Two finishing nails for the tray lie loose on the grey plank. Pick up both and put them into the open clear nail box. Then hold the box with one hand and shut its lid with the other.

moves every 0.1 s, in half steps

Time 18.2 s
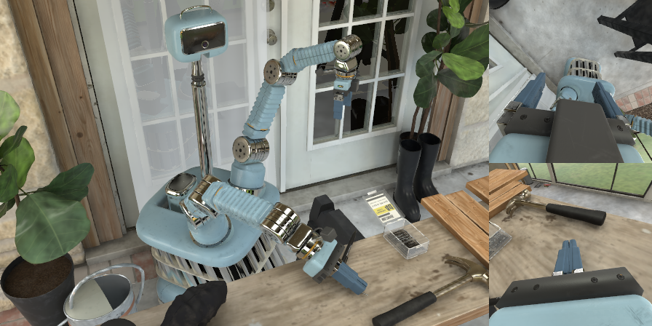C535 R560715434576548457452500413001e470713520 L579711630500600500455500411094e527692676

R521444529496498498500
R529432543496496498500
R545438560497494501500
R558456574500494504500
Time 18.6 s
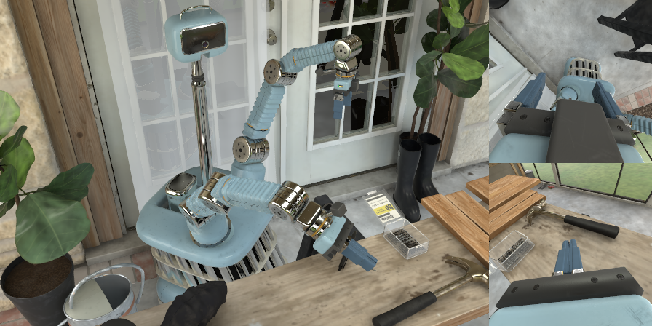C535 R567704443578548459454498411001e476713522 L579711630500600500455500411094e527692676

R566476585502494505500
R569488588503494506500
R569494588503494506500
R569498588505492507500
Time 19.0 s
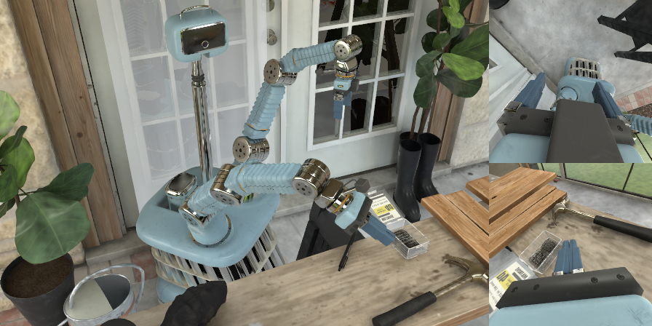C535 R581702460577552463458498409001e484711529 L579711630500600500455500411094e527692676

R564496584503492506500
R559496577503494506500
R545496560503496504500
R530498541503498504500
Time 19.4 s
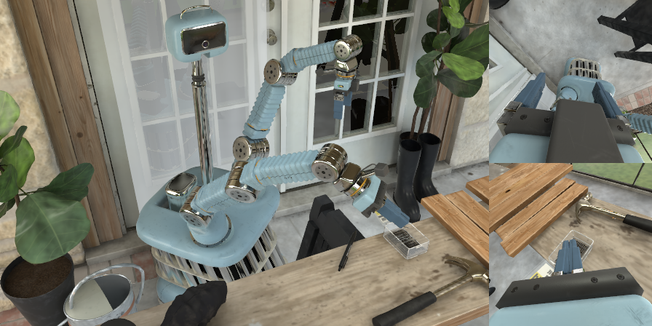C535 R591702474576556467461499408001e493712534 L579711630500600500455500411094e527692676

R514496521
hold
hold
hold
hold
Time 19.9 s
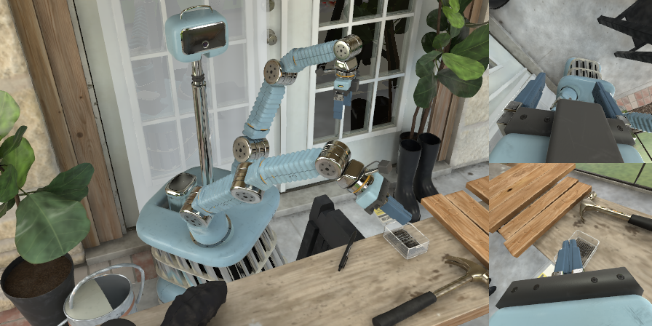C535 R593702475576557468461499408001e497714535 L579711630500600500455500411094e527692676

hold
R496498500
hold
hold
hold
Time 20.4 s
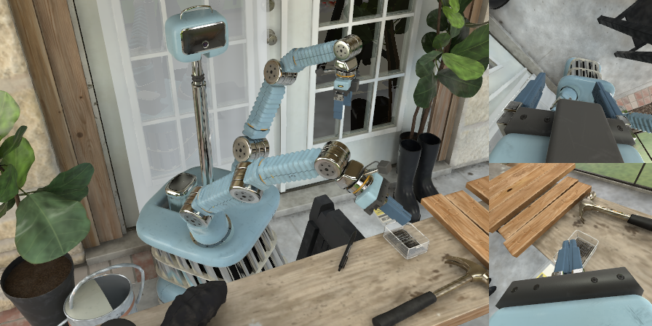C535 R593702475576556468461499408001e496714535 L579711630500600500455500411094e527692676

R503508499
R505520498501500503500
R508530498503500504500
R509532496504500505500
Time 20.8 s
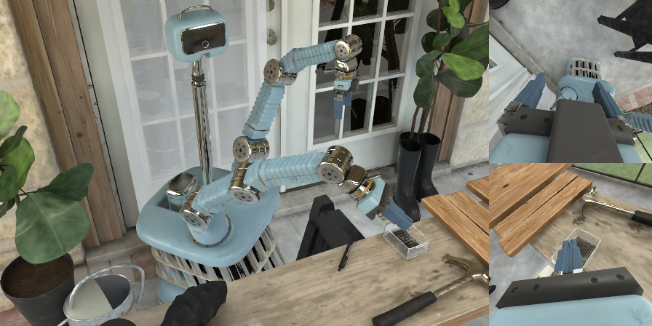C535 R594707474575558468462499408001e495714534 L579711630500600500455500411094e527692676

R509530496504500505500
R508526498503500504510
R502514501501500503508
R499502502
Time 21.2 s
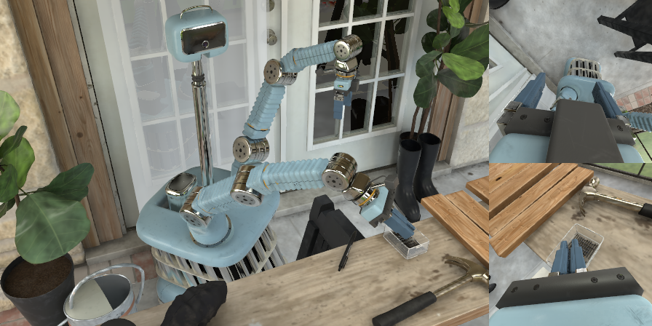C535 R596711474573561469462500408008e497716533 L579711630500600500455500411094e527692676

hold
hold
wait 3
R494482503499500497500 L501498485496502495500
R486466504497500494492 L503500465490504493500
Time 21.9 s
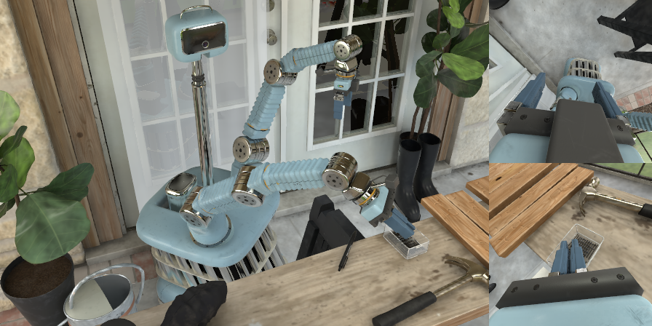C535 R596711474574560469462500408008e498716534 L579711629501600499455500411094e527692676

R468446508494498490500 L502502436482508486500
R450440510493498487500 L505502414476512481500
R425454510494496486500 L506502395472514476500
R408480512497494485500e353436508 L509502385471516473500
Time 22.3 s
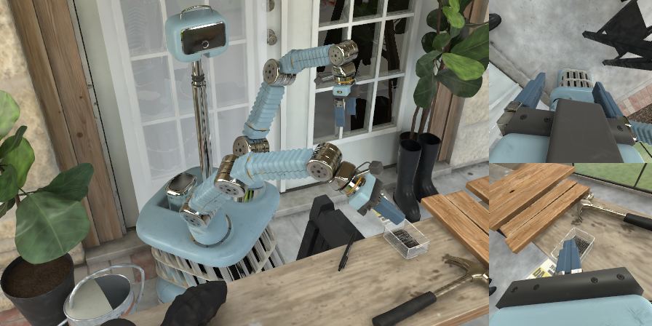C535 R587701475579553468463499407000e482706535 L580712614512598485448493415094e526692675

R404506531497492485500 L509502376468516472500
R415524554496492486500 L509502376466518471500
R431538574497494489500 L509500376465518472500
R444544579498496492500 L509500376465516472500
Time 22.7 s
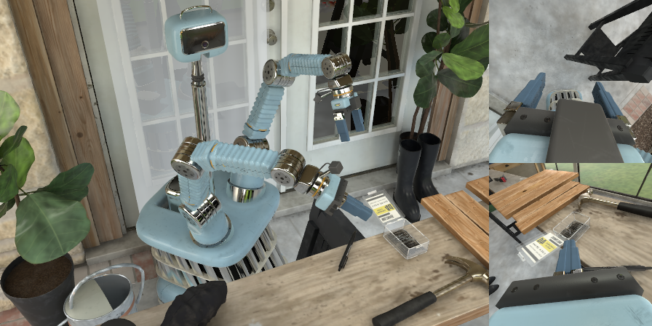C535 R570704484585543470467500406000e454695544 L582713589526589463437487424094e526692672

R473540576498496492500 L507500375465516472500
R505528568498496495500 L507498377466516471500
R534514555 L508498378466518471500
R551502541 L507498375464518470500
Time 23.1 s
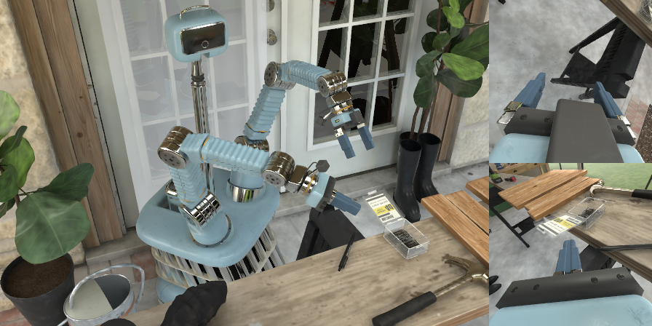C535 R569711497587539471468500405000e447692550 L584714564536573442426484434094e527692667

R542482522 L507496377463518471500
R524460510 L504494378465516472500
R510446498 L504496378466516471500
R507444490 L502496377466518471500
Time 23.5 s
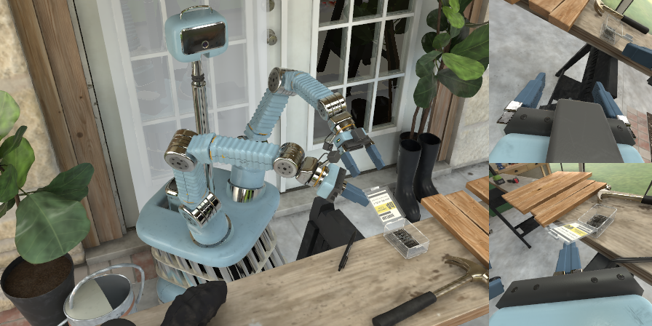C535 R575705499587540471469500405000e451693548 L585714540540550423416485447094e531695658

R507452486e523502494 L503496379466518471500
R505458487 L503494379466516471500
R504472493 L502494381465516472500
R500488496 L503494384467516473500
